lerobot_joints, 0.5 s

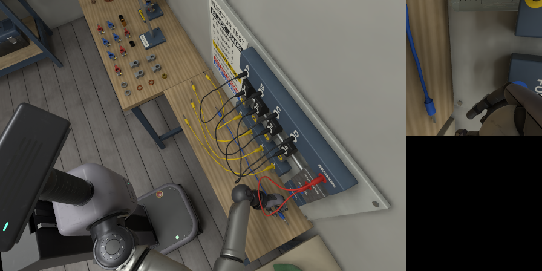R joints 80 56 81 104 23 79 -133, 555 -281 889, 6 -66 -75, 100 6 3, 9, tips 13 24 104, 13 55 105, 6 36 62, -8 34 55. Torso joints 777. Base. Camera 342 -254 1819, 10 38 -92, 89 -44 -8
{"j1.pos": 79.5, "j2.pos": 56.0, "j3.pos": 80.6, "j4.pos": 104.2, "j5.pos": 23.2, "j6.pos": 78.8, "j7.pos": -133.0, "grip.pos": 12, "thumb_x.pos": 12.5, "thumb_y.pos": 23.6, "thumb_z.pos": 104.5, "index_x.pos": 12.6, "index_y.pos": 54.9, "index_z.pos": 105.5, "middle_x.pos": 5.6, "middle_y.pos": 36.3, "middle_z.pos": 62.1, "ring_x.pos": -8.3, "ring_y.pos": 33.7, "ring_z.pos": 55.5, "t1.pos": 776.7, "forward.pos": 0.0, "left.pos": 0.0, "turn_left.pos": 0.0}

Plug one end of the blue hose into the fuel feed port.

{"j1.pos": 77.9, "j2.pos": 52.6, "j3.pos": 83.0, "j4.pos": 96.6, "j5.pos": 25.5, "j6.pos": 78.7, "j7.pos": -134.9, "grip.pos": 12, "thumb_x.pos": 12.7, "thumb_y.pos": 24.0, "thumb_z.pos": 104.5, "index_x.pos": 12.6, "index_y.pos": 55.1, "index_z.pos": 105.4, "middle_x.pos": 5.5, "middle_y.pos": 35.9, "middle_z.pos": 61.3, "ring_x.pos": -8.2, "ring_y.pos": 33.6, "ring_z.pos": 55.4, "t1.pos": 776.8, "forward.pos": 0.2, "left.pos": 0.0, "turn_left.pos": 0.0}
